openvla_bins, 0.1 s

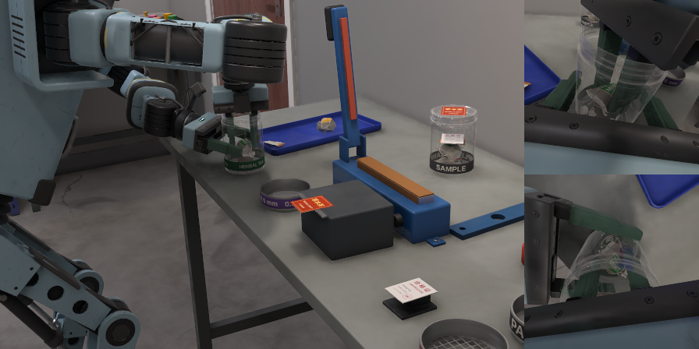R -40 -67 1447, 5 93 36, 99 -9 10, 34. L -34 -64 1443, 91 29 -31, -40 35 -85, 81. Base. Camera 527, -6 -93 -37

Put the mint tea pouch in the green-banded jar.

127 125 127 128 128 128 79 128 128 128 128 128 128 174 128 128 128
